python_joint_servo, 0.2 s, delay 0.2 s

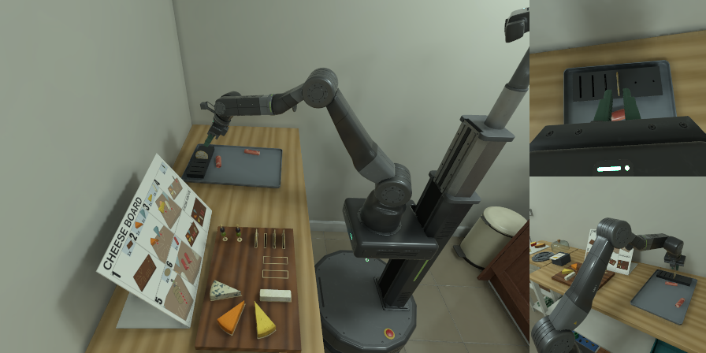R joints 18 51 50 11 48 -20, 772 -269 114, 52 -3 -85, -5 -100 0, 17. Torso joints 412. Base. Camera 516 774 782, 0 -78 -63, -100 -2 2
arm.servo_j([0.317, 0.898, 0.877, 0.183, 0.838, -0.349])
arm.gripper.move(0.017)
torso.move(0.412)
base.move(0.000, 0.000, 0.000)

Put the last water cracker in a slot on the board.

arm.servo_j([0.311, 0.936, 0.855, 0.183, 0.821, -0.346])
